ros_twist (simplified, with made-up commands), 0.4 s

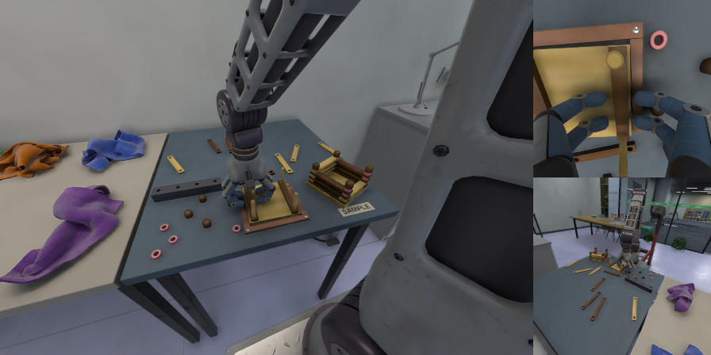R 675 86 12, 0 0 -100, 13 99 0, 34, tips 19 -27 130, 18 23 130, -18 24 130, -18 -26 129. Base. Head -20 39. Camera 330 161 375, 73 -27 -63, -34 -94 0

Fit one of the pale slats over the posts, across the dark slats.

twist: {linear: {x: 0.007, y: -0.008, z: 0.151}, angular: {x: 0.00, y: 0.00, z: -0.04}}
gripper: {position: 0.041}
thumb: {thumb_x: 0.000, thumb_y: 0.007, thumb_z: -0.002}
index: {index_x: 0.000, index_y: 0.000, index_z: 0.000}
middle: {middle_x: 0.000, middle_y: 0.000, middle_z: 0.000}
ring: {ring_x: 0.000, ring_y: 0.008, ring_z: 0.001}
cmd_vel: {linear: {x: 0.000, y: 0.000}, angular: {z: 0.000}}
head: {pan: 0.00, tilt: 0.00}
